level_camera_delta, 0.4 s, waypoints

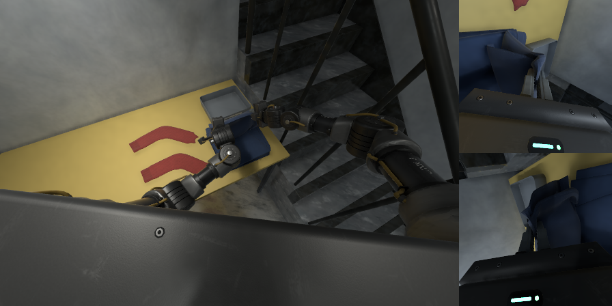R 115 632 594, -34 62 71, 27 79 -55, 8. L -61 632 508, -18 62 77, -15 -79 60, 7. Base. Camera 1622, 0 87 49, 100 0 0

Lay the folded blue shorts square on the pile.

R548590400488500494499 L549590400487507498499 B500500500
